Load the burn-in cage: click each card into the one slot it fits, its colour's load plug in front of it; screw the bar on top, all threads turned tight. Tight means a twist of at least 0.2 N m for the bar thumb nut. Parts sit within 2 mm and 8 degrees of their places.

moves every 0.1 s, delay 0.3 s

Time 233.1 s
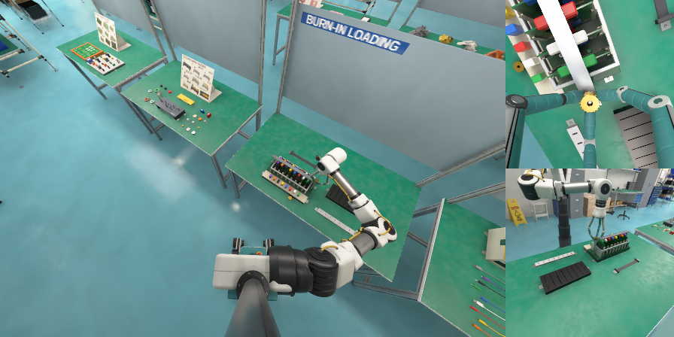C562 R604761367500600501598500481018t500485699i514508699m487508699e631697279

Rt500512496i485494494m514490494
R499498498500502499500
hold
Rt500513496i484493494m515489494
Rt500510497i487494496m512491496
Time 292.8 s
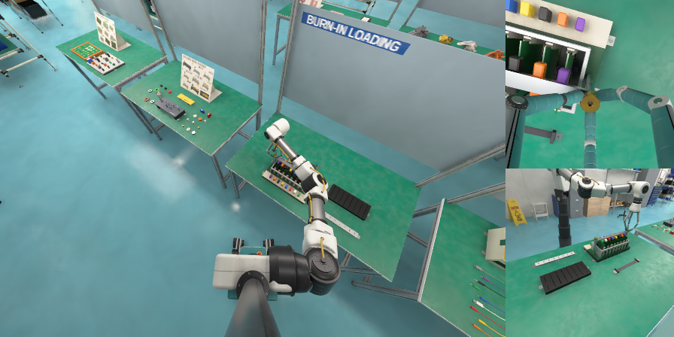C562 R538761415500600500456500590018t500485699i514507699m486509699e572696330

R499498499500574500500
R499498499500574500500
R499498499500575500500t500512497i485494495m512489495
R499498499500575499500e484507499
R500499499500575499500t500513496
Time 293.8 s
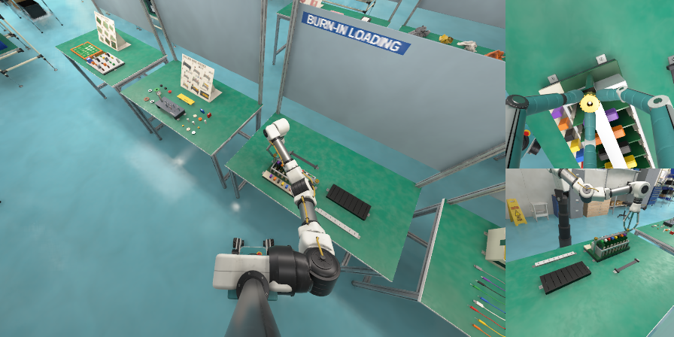C562 R538761416500600500598500481019t500485700i514507699m486509699e560705327

hold
Ri483494494m514488494
Rt500515495i481493493m516486493
Rt500512496i485494495m513489495
R499498498500498500500t500504499i495498499m504496499e504496502
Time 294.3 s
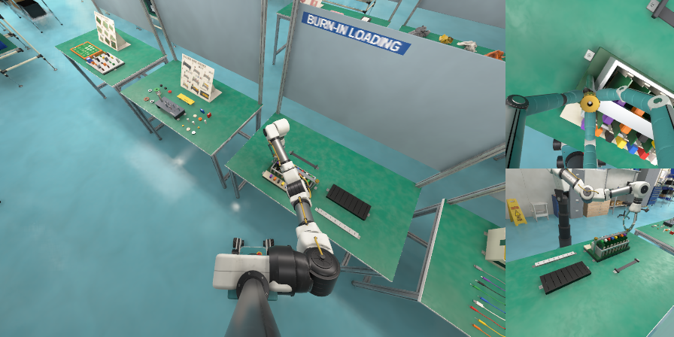C562 R538761415500600500581500441019t500485700i514507699m486509699e556706327

R499498498500496500500t500499500i501500500m499500500
R499499498500494500500t500499500i501501500m499501500
R499499498500492500500t500499500i501501500m498501500
R499499499500489500500t500498500i502501500m498501500
R499498499500483500500t500494500i505503500m495503500
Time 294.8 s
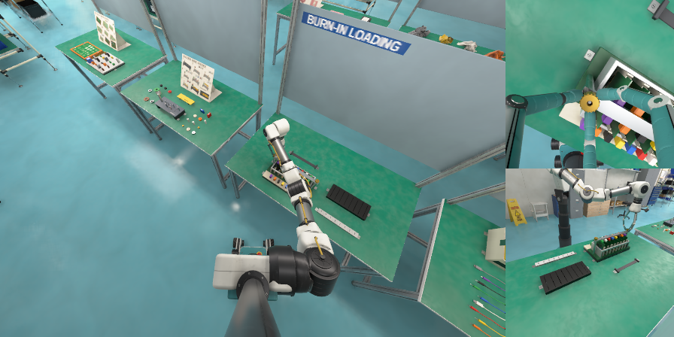C562 R538761415500600500583500444023t500482700i516508699m485509700e557706327

R499498499500467500500i504503500m496502500
R498498499501449500500t500497499
R499498498501437500500
R499498498500432500500e518489503
R499498498500431500500
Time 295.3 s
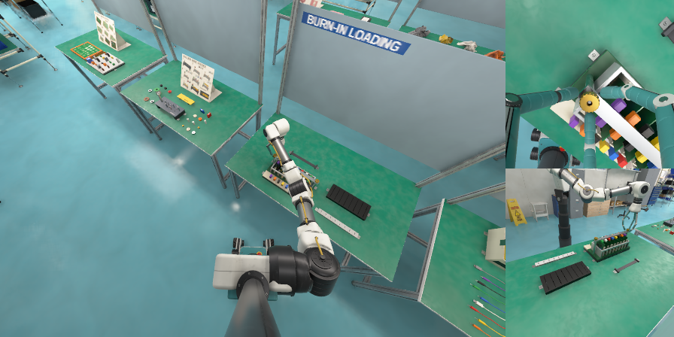C562 R538761416500600500598500478034t500476700i520511700m480512700e559705327

R499499499500431500500
R499499499500431500500
R499499499500431500500
R499499498500431500500e513487504
R499498498500431500500
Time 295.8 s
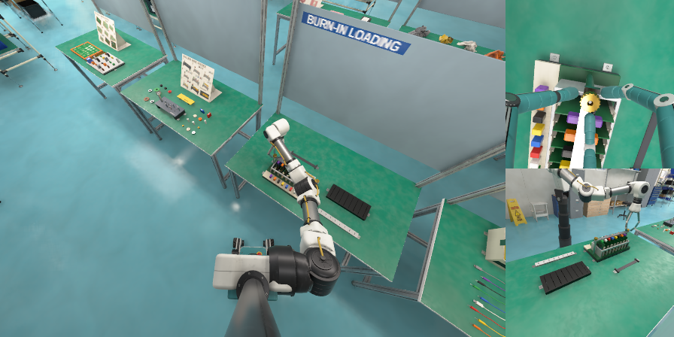C562 R538761416500600500569500572034t500476699i520511700m480512700e566701328

R499498499500431500500
R500498498500431500500
R499498499500431500500
R500499498500431500500
R499499499500431500500e508485504
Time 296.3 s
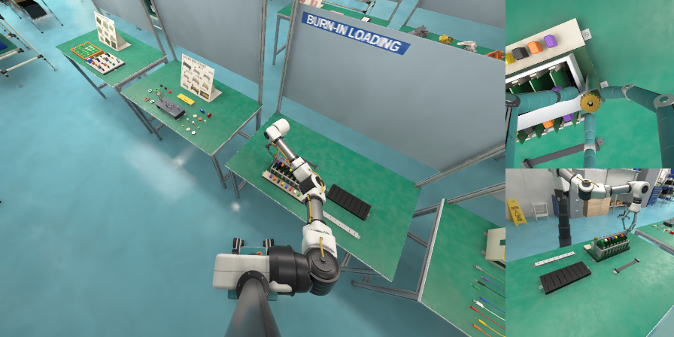C562 R538761416500600501473499596034t500476699i520511700m480512700e572697329

R499498499500431500500
R499498499500431499500
R499498499500431499500
R499499498500431499500
R499498499500431500500
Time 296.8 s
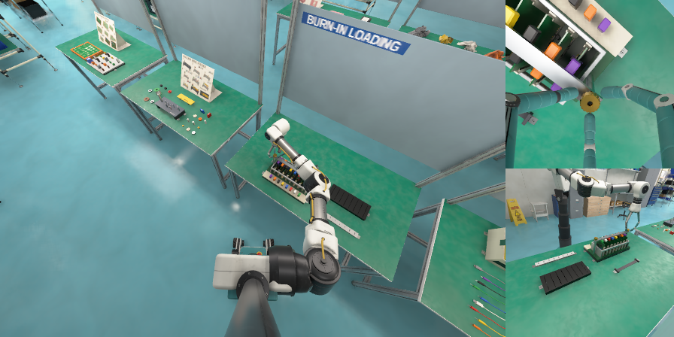C562 R538761416500600500404500527034t500476699i520511700m480512700e576691331

R499498499500431500500
R499499499500431500500
R499499499500431500500
R499498499500431500500e502489503
R499498498500431499500
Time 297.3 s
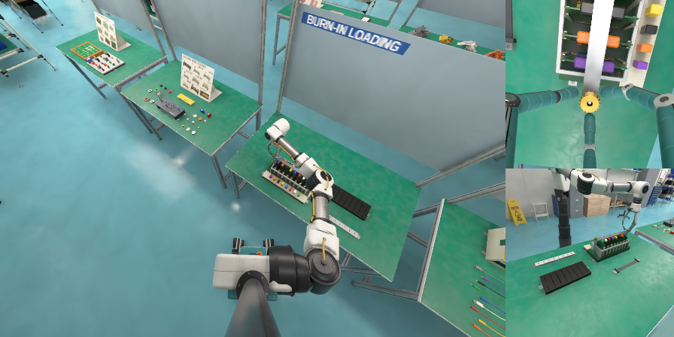C562 R538761416500600500428500431034t500476699i520511700m480512700e577688331

R499498498500434500500
R498499498500453500500
R499499499
hold
hold
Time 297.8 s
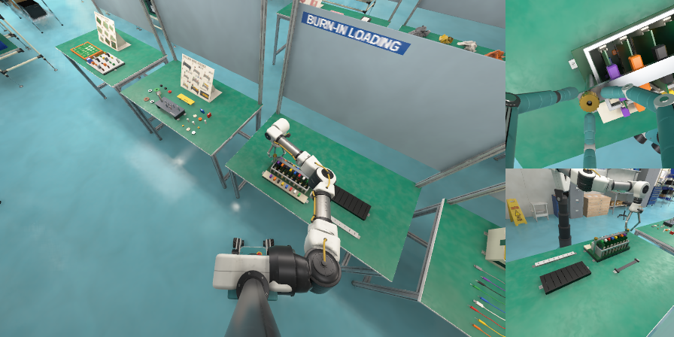C562 R538761415500600500516500401034t500476699i520511700m480512700e579684332

hold
Rt500502500i497499500m503498500
Rt500504500i495498500m505497500
Rt500504500i496498500m505497500
Rt500504500i496497500m505497500
Rt500504500i496497500m505497500
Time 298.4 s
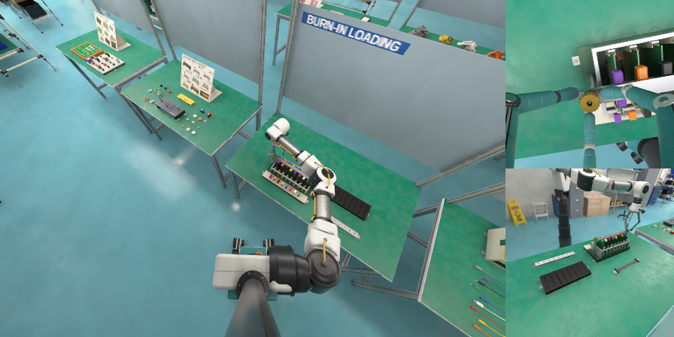C562 R538761416500600500522500402029t500479699i518511700m482510700e578684332

Rt500504500i499500500m501500499
Rt500502499i496498498m505497498
Rt500508497i488493495m514492495
Rt500514495i480488492m521488492
Rt500515494i479487491m523487490
R499498499500502500500t500515495m522488491
R499498498500513500500m523489491
R499498498500528500500
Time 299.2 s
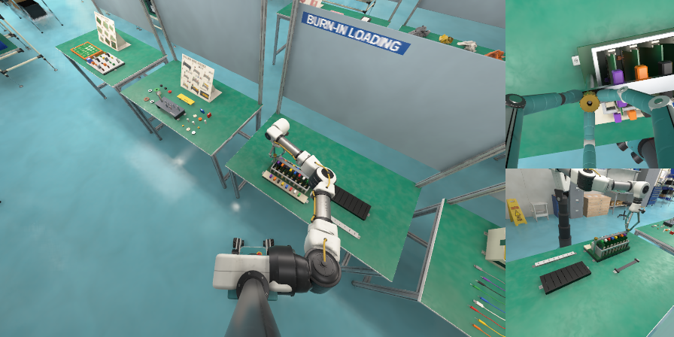C562 R538761416500600500522500402019t500484699i514508699m486507700e578684332

R499498498500547500500t500509498i486492495m516492494
R499499499500561500500m514490494e496505500
R500499499500570499500t500510497i483496494m512489494
R500499499500573499500
R499499498500574500500
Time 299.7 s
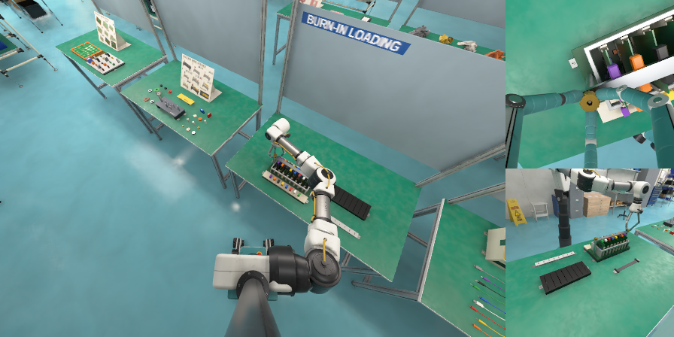C562 R538761415500600500485500401019t500483699i515506699m488509699e578686332

R499499498500575500500m513488495
R499499498500575500500
R499499498500575500500i483496495e493508499
R499499498500574500500
R499499498500574500500i482495494m514487493
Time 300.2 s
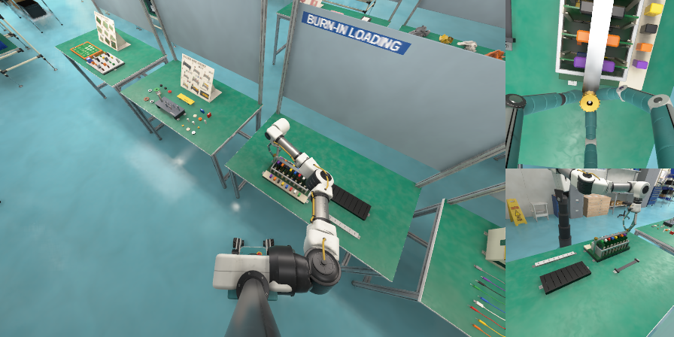C562 R538761416500600500405500468019t500484699i515507699m487509700e576690331

R499499498500574500500i483496495m513487494
R499499498500575500500
R499498498500575500500t500511497i481495494m515486493
R499499498500575500500t500512496i480494493m516486492e489510499
R498499499500574500500t500513495i477492491m518484491
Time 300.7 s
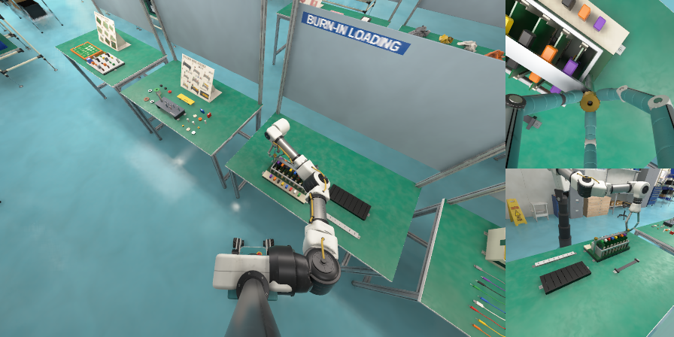C562 R538761416500600500429500570019t500484699i514507699m487508700e573695330

R498498499500574500500t500514495m519484491
R498498499500574500500t500512497i479494493m515486493
R498498499500574500500t500509497i483496494m512487494
R499498499500575500500t500511497i481495494m515486493e485508499
R499498498500575500500t500512496i480495493
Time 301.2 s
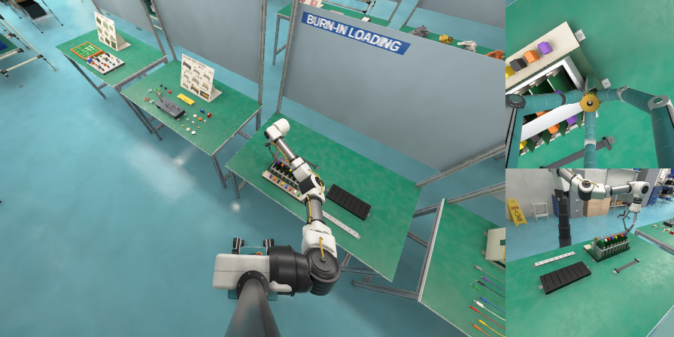C562 R538761416500600500531500595019t500484698i514508699m487508699e568700329

R499498499500575499500t500514495i478493492m518484491
R498498499500574499500t500511496i481495493m515486493
R498498499500574499500t500510497i482496494m514487494e482505499
R499498499501570500500t500509497i483497495m513487494
R499498499501550500500t500511497i480495494m515485493
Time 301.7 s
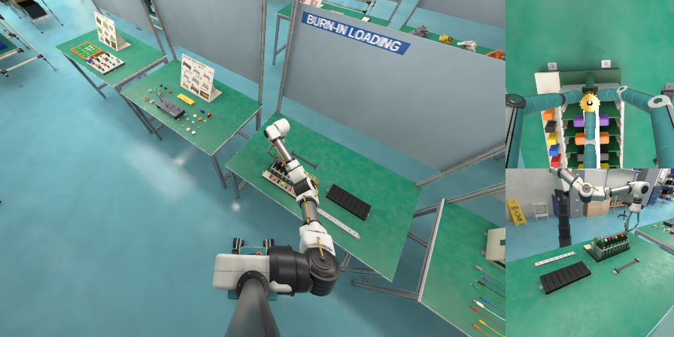C562 R538761416500600500599500514019t500484698i514508699m487508699e561704328

Rt500512496i478494493m517484492
R499498499500509499500t500514495i476493491m519483490
hold
Rm519483491
Rt500511497i482495494m514487494
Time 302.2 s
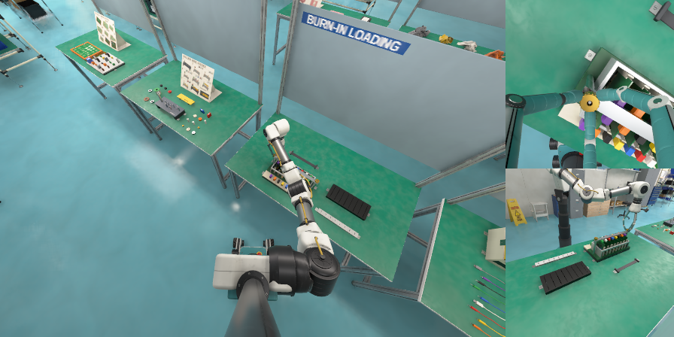C562 R538761416500600500582500442019t500484698i514508699m487508700e557706327

R499498499500498500500t500504499i494498498m505496498
R499498499500496500500t500499500i501500500m499500500
R499498499500494500500t500499500i501501500m499500500
R499499498500492500500t500498500i501501500m499500500
R499499498500489500500t500498500i501501500m498500500
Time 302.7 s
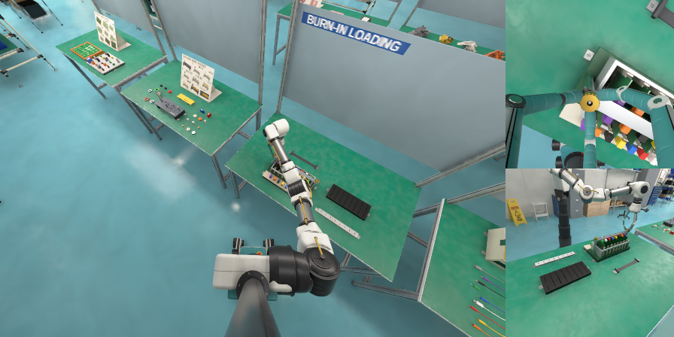C562 R538761416500600500582500442020t500484699i515508699m486509700e557706327

R499499498500483500500t500496500i504503500m495502500
R499498499500467500500t500496501
R500498499500449500500
R500498499500436500500e518489503
R500499499500432500500
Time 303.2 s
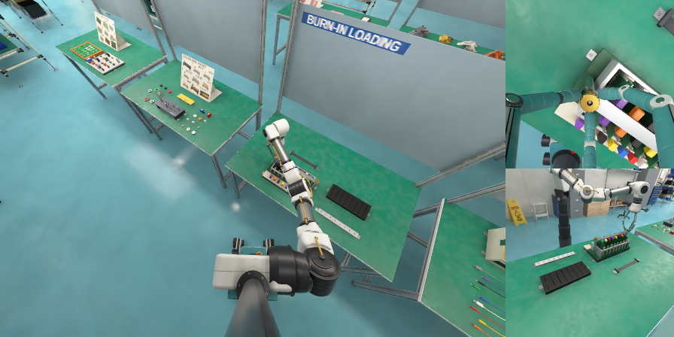C562 R538761416500600500591500458030t500479699i519510700m482511700e558705327

R499499499500431500500
R499499498500430500500t500499500
R499498499500430500500
R499498498500430500500e514487505
R499499499499430500500
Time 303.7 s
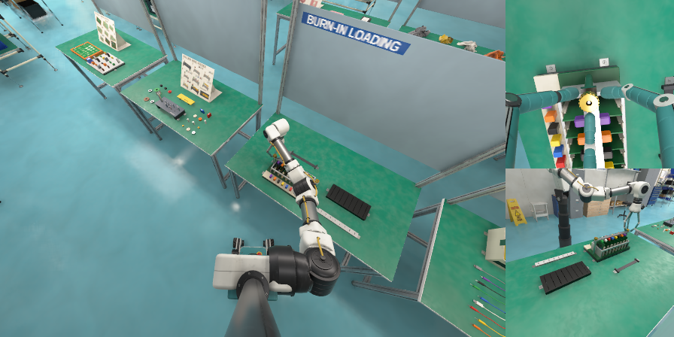C562 R538761416501600500588499548033t500477700i520511700m480512700e565702328

R499498499499430500500
R499499498499430500500
R499498499500430500500
R498499498500430501500
R499498499500430500500e509486504
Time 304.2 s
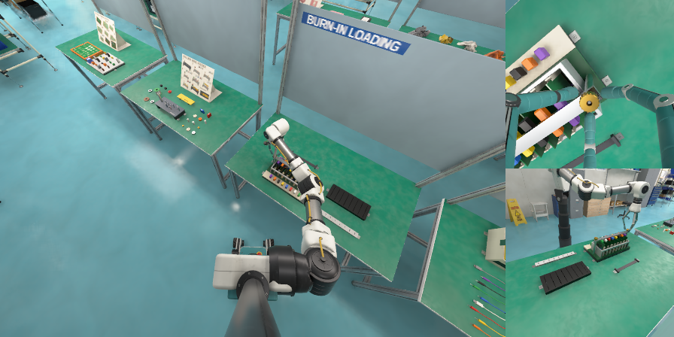C562 R538761416501600500502500600034t500476700i520511700m480512700e571697330

R499498499500430500500
R499498499500430500500
R499499498500431500500
R499499498500430500500
R499499498500430500500
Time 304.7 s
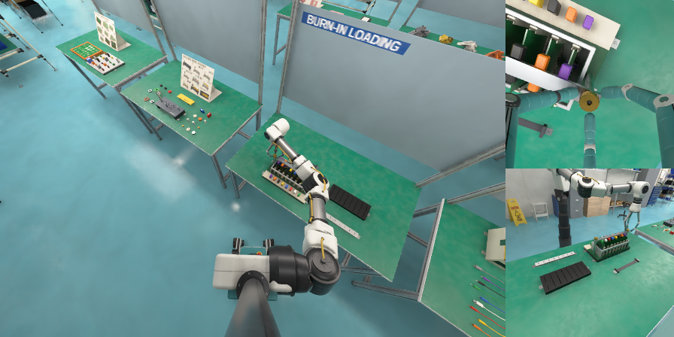C562 R538761416500600500414500551034t500476700i520511700m480512700e575692331

R499498499500434500500
R499498499500453500500
hold
hold
hold
